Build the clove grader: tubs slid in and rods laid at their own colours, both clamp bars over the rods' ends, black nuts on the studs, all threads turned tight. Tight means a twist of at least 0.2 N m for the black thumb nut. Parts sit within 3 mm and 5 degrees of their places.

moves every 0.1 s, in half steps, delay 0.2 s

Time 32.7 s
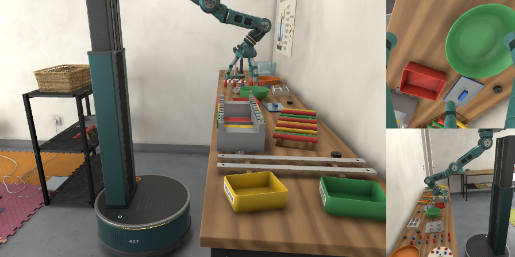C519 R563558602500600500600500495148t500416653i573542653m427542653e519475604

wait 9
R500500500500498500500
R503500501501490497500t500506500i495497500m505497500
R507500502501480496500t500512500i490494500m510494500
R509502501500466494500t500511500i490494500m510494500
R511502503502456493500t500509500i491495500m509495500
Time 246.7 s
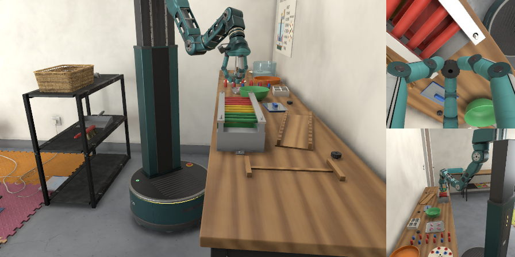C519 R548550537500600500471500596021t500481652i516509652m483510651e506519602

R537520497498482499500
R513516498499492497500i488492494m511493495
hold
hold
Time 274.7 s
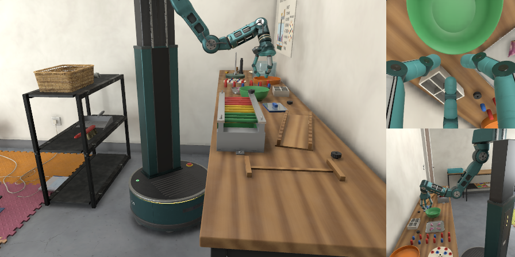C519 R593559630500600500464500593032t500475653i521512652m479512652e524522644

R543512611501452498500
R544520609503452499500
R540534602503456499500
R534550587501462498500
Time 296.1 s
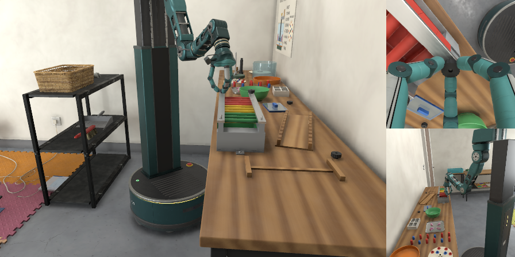C519 R529560540500600500474500597020t500482652i516509652m484509651e494528609

R500500500500578500500t500521488i474485482
R500500500500582500500
R500500500500582500500
R500500500499582502500
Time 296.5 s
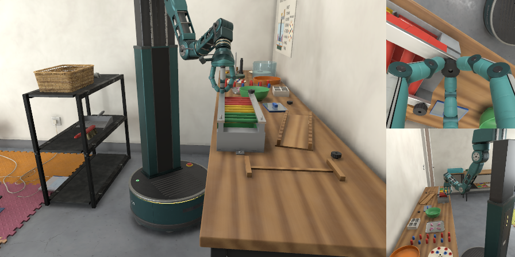C519 R529560540500600500531500595020t500482651i516509651m484509651e498526608

R502498501501582503500
R500500500502582501500
R501500498500558500500
R500498500500526500500
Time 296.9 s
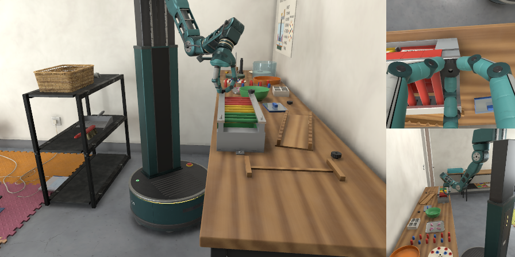C519 R529560540500600500579500562020t500482651i516509651m484509651e505521602

hold
R501498498500500500500
Rt500519490i476486484m524486484
Rt500509496i488493494m512493494
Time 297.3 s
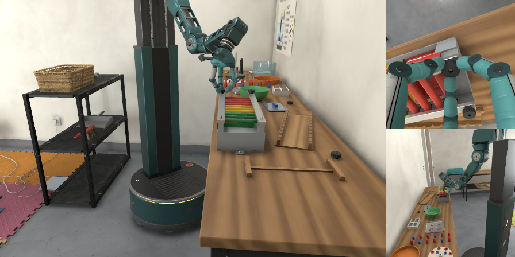C519 R529560540500600500582500557020t500482651i516509651m484509651e506519601

Rt500499500i499500500m500500501
Rt500499500i501500500m499500500
R500498500t500499500i501501500m499501500
Rt500499499i501501499m498501499
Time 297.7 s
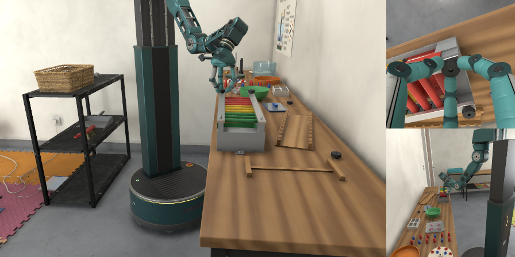C519 R529560540500600500582500557024t500480652i517510652m482510652e506519601

Rt500497499i502501499m497502499
Rt500494500i505503500m495503500
hold
hold
R500500500500476500500
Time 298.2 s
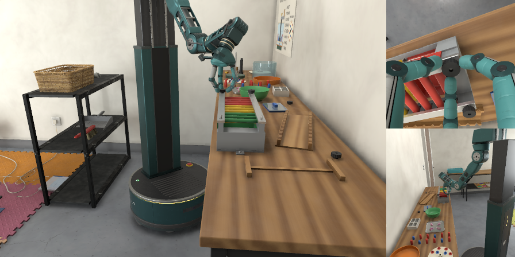C519 R529560540500600500582500557033t500475652i521512652m478513652e506519601

R500502500500442500500t500499501
R499504502500424500500
R498500499500418500500
R498500499500418500500
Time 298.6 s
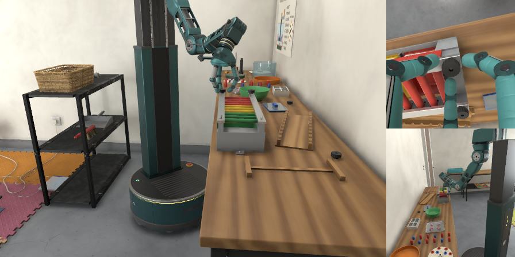C519 R529560540500600500558500582037t500473653i523513652m477513652e503523605

R500500500501418498500
R500500500501418498500
R498500499498420499500
R498500499498444499500
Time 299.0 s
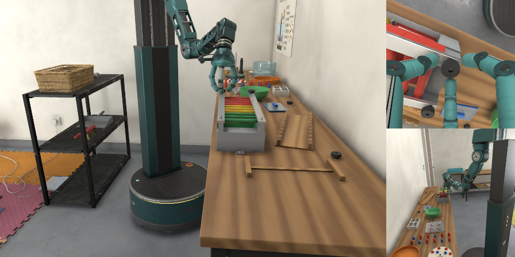C519 R529560540500600501500499600037t500473653i523513652m477513652e497527609

R500500500498476499500
R500500500
hold
Rt500502500
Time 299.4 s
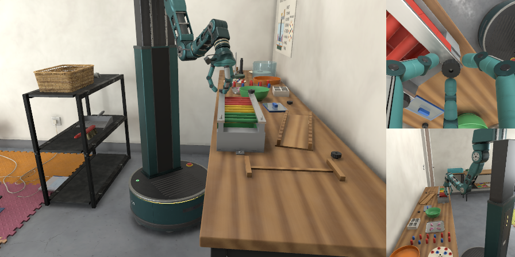C519 R529560540500600499474501597037t500473653i523513652m477513652e494528610

Rt500507500i495497501m505497501
Rt500511500i490494501m509495501
Rt500506500i491495500m509495500
Rt500505499
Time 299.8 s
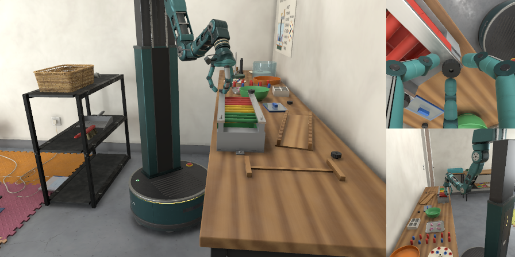C519 R529560540500600499475501597032t500477653i522512653m478512653e494528610

Rt500506497i492495496m507496496
Rt500514493i483490490m517490490
Rt500520490i476486484m524486485
Rt500520490i475486484m524486485
R500498500502524501500t500521489i474485482m526485483
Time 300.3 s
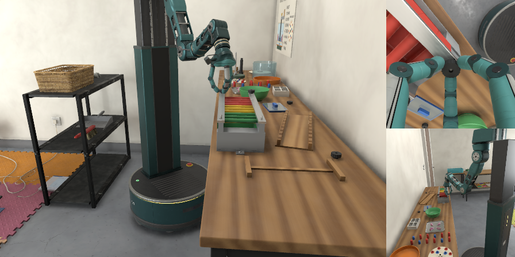C519 R529560540500600499475501597020t500482652i516509653m483510652e494528610

R499498502502556501500t500520489
R499498502500576500500i474485483m525485483
R499498502500582500500
R499498502500584500500t500521489m526485483
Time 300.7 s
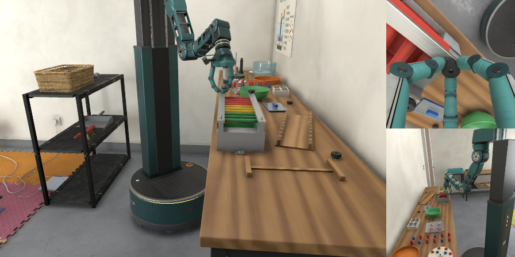C519 R529560540500600500508500600020t500483652i516509652m484510652e497527609

R500498500500584500500
R500498500500584500500
R500498500500584500500
R503498503500560500500
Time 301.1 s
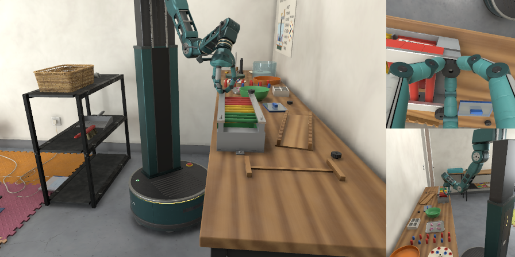C519 R528560539500600500564500577020t500484652i516509653m483510653e503523604

R504498501500528500500t500517491i474485483m527484483
hold
Ri475486484m525485484
Rt500516492i477487486m522487486
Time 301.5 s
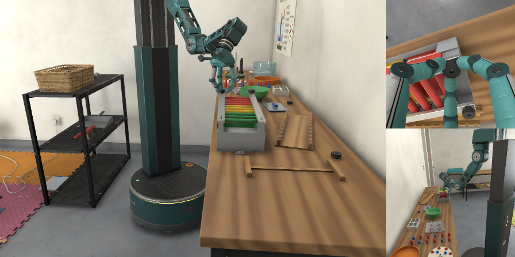C519 R528560540500600500582500557020t500484652i516509653m483510653e505520601

Rt500508497i489494495m511494495
R502498501t500499500i500500501m500500501
Ri501500500m499500500
Rt500499499i501501499m499501499
Rt500499499i501501499m498501499
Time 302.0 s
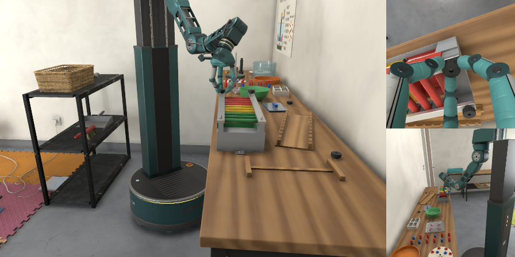C519 R529560540501600500582500557024t500481653i518510654m482510654e505520601

Rt500497499i503502499m497502499
Rt500492500i506504499m494503500
Ri505503500
Rm497502500
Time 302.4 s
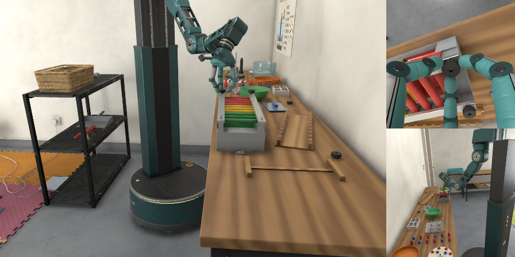C519 R529560540501600500582500557031t500477652i521512652m479512652e506519601

Rt500499500
R500500500500476500500
R500500500500444500500
R500502500500428500500
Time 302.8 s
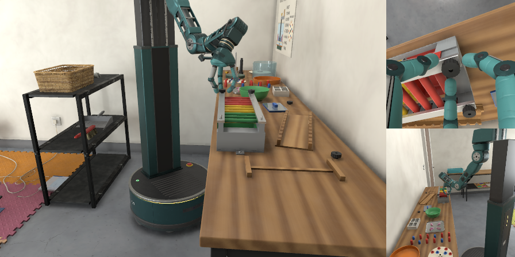C519 R529560540500600500575500567038t500472652i524514653m476514652e505520602

R498500499500422500500
R498500499500422500500
R500500500498424499500
R500500500498446499500
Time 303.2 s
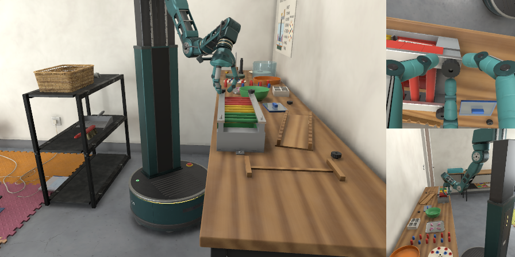C519 R529560540500600501527499596038t500472652i524514653m476514652e500525607

R498500499500476500500
R500500500
hold
Ri499499500m501500500
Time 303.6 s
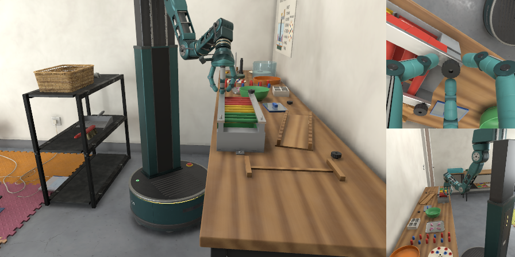C519 R529560540500600500509500600038t500472652i524514653m476514652e497527608

Rt500506500i494496500m506497500
Rt500511500i490494500m510494500
Rt500507500i495497499m505497500
Rt500507497i490494495m510494495
Rt500513493i481489488m519489488
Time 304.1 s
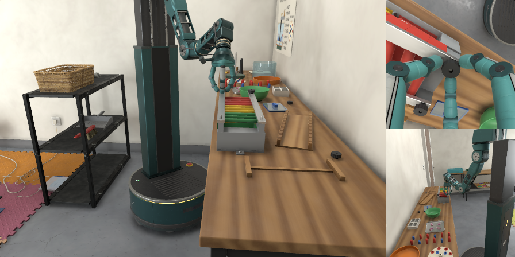C519 R529560540500600500509500600024t500480653i518510653m482511653e497527608

Rt500521488i472484481m528484481
R500498500500522500500
R500498500500554500500
R502498501500574500500
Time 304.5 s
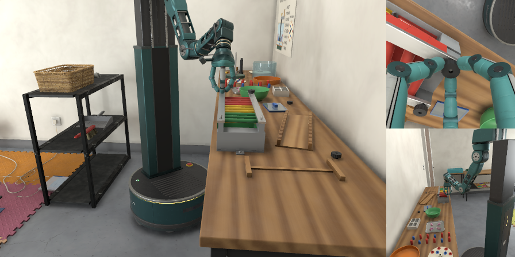C519 R529561540500600501521499598020t500482651i516509651m483510651e498526608

R500498500500578500500
R500498500499578502500
R500498500499580502500
R500498500500558500500
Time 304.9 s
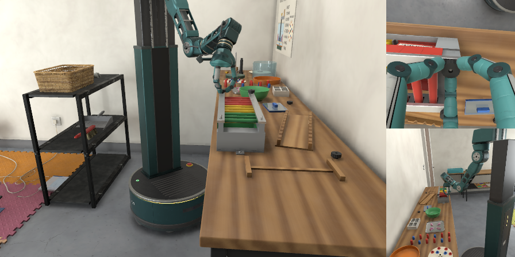C519 R529560540500600500565500576020t500482651i516509651m484509651e503522604

R501498498500526500500
R500498500
hold
Rt500517491i476486485m523486485
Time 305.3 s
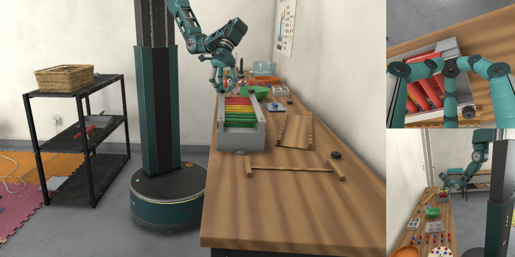C519 R529560540500600500582500557020t500482651i516509651m484509651e506520601

Rt500508496i489493494m511494494
R500496500t500499500i500500501m500500501
R500496500500502500500i501500500m499500500
Rt500499500i501501500m499501500
Rt500499500i501501499m499501499
Rt500497499i503502499m497502499
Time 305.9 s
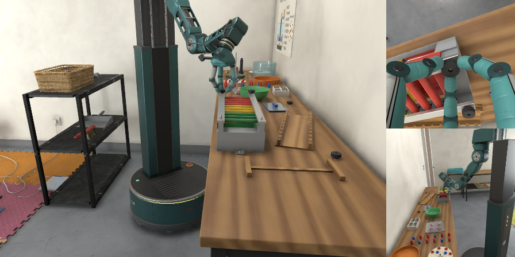C519 R529560540500600500582500557025t500479651i518510652m482511652e506519601

Rt500494500i505503500m496503500
Rt500495501
Rm497502501
R500502500500476500500
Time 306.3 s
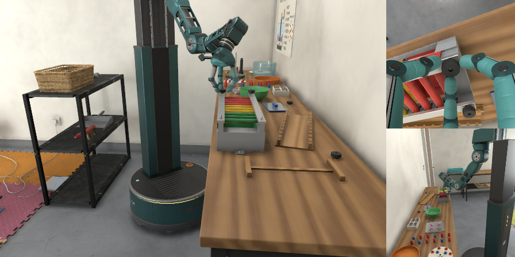C519 R529560540500600500582500557034t500474651i522513652m478512652e506519601

R500502500500446500500t500499500
R499502502500428500500t500499500
R498500499500422500500
R498500499498422499500
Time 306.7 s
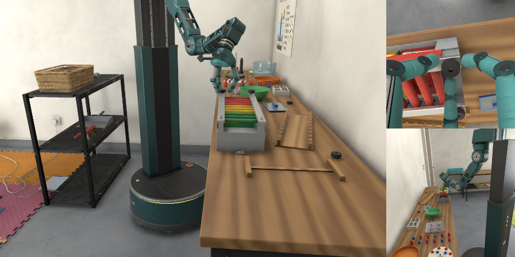C519 R529560540500600500553500585037t500473652i523513652m477513652e503523605

R500500500499422497500
R500500500501446498500
R498500499500478500500
hold
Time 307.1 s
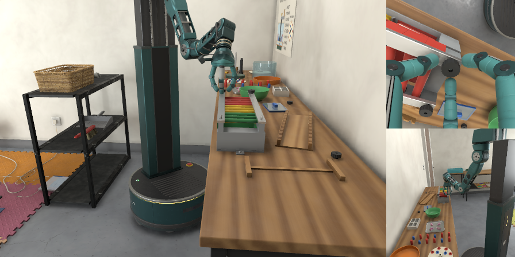C519 R529560540500600500511500599037t500473652i523513652m477513652e497527608

hold
R502500501500500500500m501500500
Rt500506500i495497500m506497500
Rt500511500i491495500m510494500
Rt500509500i493496500m507496500
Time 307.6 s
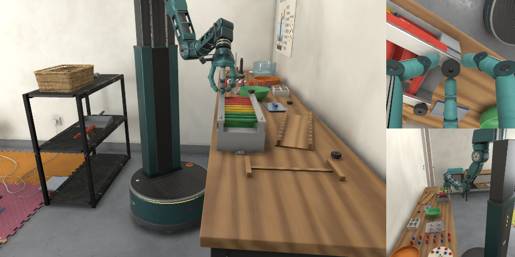C519 R529560540500600500509500600035t500474652i522513652m478513652e497527609

Rt500506498i491495496m509495496
Rt500513493i482489489m519489488
Rt500521488i473484481m528484480
R498498499500522500500t500521488
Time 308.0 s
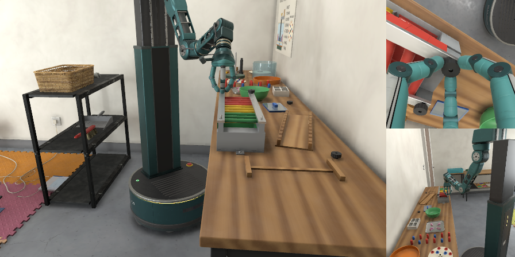C519 R529560540500600500509500600021t500481652i516509652m484509652e497527609

R500498500500554500500t500520489
R500498500500574500500
R499498502500580500500
R500498500500580500500
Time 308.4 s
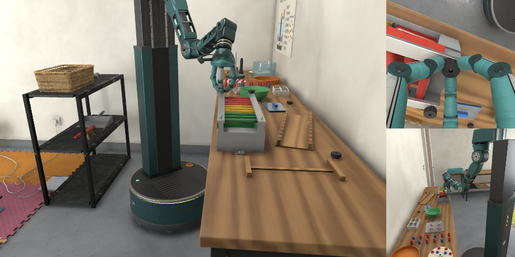C519 R529560540501600500547500588020t500482651i516509651m484509651e500525607

R500498500499578502500
R500498500499558502500
hold
hold
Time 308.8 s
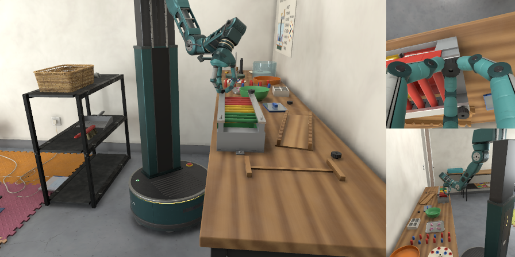C519 R529560540500600500581500559020t500482651i516509651m485509651e505520602

Rt500518490i476486485m523486485
Rt500508496i489493494m511493494
R500496500t500499500i500500501m501500500
Rt500499500i501500500m499500500
R498498499500502500500t500499500i501501500m499501500
Rt500499499i501501499m499501499
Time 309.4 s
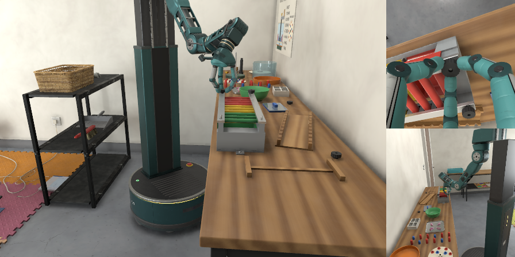C519 R529560540500600500582500558024t500480652i518510652m483510652e506519601

Rt500497499i503502499m497501499
Rt500495501i505503500m495503500
Rt500495501
R499498502t500498501i501501501m499501501
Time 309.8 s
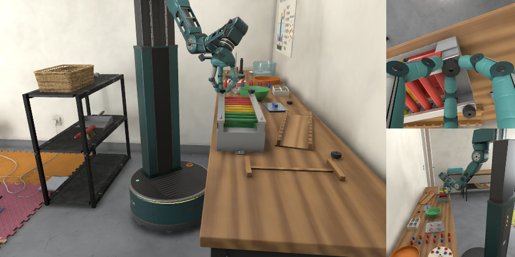C519 R529560540500600500582500557028t500478651i520511651m481511651e506519601

R499486502500496500500t500503499i495497499m505497499
R500474500500492500500t500501500i499500500m501500500
R502468501500490500500t500503499i496498498m504498498
R500470500500492500500t500499501i502501501m498501501
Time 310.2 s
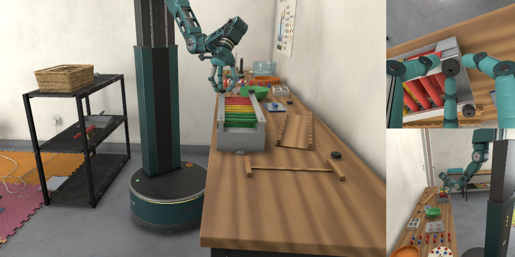C519 R529558540500600500581500559030t500476652i520512652m480511652e506519601

R500482500
R500494500500498500500
hold
hold
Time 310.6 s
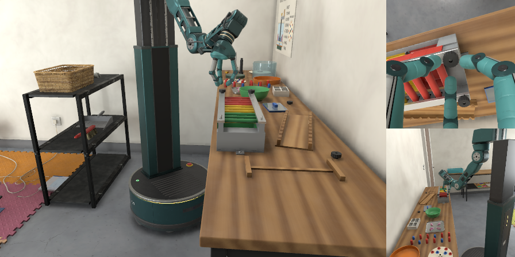C519 R529553540500600500578500562032t500475652i521512652m479512652e506519601

B500500499
B500500495
B500500486
B500500475
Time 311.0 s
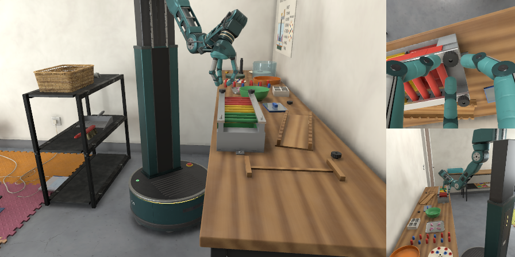C519 R528553540500600500578500562032t500475652i522512652m479512652e506519601

R499500497 B500500464
B500500454
R496498499 B500500446
B500500440
